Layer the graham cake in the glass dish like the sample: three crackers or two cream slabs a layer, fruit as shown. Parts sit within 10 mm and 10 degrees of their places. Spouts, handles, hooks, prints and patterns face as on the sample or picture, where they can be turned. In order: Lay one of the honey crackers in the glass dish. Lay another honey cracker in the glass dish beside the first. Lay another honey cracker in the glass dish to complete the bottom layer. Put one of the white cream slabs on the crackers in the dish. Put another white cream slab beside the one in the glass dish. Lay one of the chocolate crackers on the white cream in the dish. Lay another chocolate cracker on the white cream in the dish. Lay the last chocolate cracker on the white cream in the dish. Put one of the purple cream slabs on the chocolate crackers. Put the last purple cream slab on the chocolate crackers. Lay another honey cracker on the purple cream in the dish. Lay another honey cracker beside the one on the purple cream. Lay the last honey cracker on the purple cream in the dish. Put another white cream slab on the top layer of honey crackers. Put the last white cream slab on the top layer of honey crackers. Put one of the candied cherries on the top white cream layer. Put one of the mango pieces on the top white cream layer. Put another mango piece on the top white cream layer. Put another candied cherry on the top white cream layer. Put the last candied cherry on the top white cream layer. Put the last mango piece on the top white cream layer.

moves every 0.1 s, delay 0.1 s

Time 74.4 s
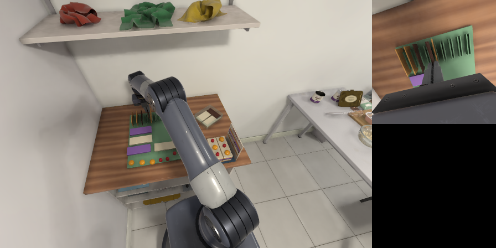C550 R453666411503599514596493526003e493571336 E484550

R566501499504488490500
R566501498505488490500
R565500498505487490500
R565500499505487489500
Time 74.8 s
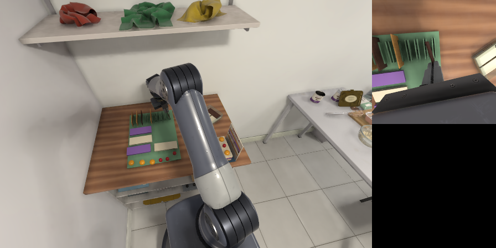C550 R478667410513597521589479540003e501563334 E484550

R565501499505488489500
R564501499504489491500
R565501498504491492500
R563502498503494494500
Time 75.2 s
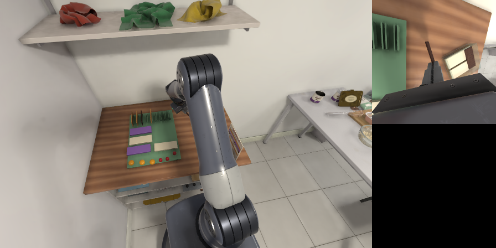C550 R506667410522593531576464554003e513556332 E484550

R560503498502496496500
R549503498
R534502498500499499500
R518501498500500499500
